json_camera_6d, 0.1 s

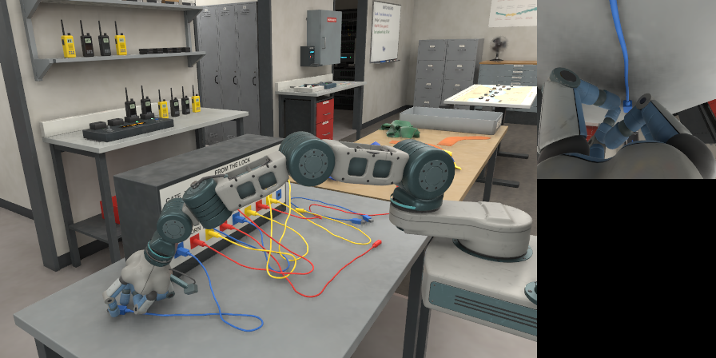R -311 289 935, -49 80 36, -73 -15 -67, 34, tips 0 -25 127, -23 0 98, 0 29 157, -28 0 158. Base. Camera 571, -2 -95 -31
{"arm": {"position": [-0.311, 0.289, 0.935], "rotation": [0.478, 0.588, -0.652, -0.731, -0.146, -0.667], "gripper": 0.034, "thumb": [0.000, -0.025, 0.127], "index": [-0.023, 0.000, 0.098], "middle": [0.000, 0.029, 0.157], "ring": [-0.028, 0.000, 0.158]}, "base": [0.000, 0.000, 0.000]}

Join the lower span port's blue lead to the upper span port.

{"arm": {"position": [-0.311, 0.290, 0.935], "rotation": [0.478, 0.588, -0.652, -0.731, -0.145, -0.667], "gripper": 0.028, "thumb": [0.000, -0.025, 0.127], "index": [-0.023, 0.000, 0.098], "middle": [0.000, 0.018, 0.157], "ring": [-0.017, 0.000, 0.157]}, "base": [0.000, 0.000, 0.000]}
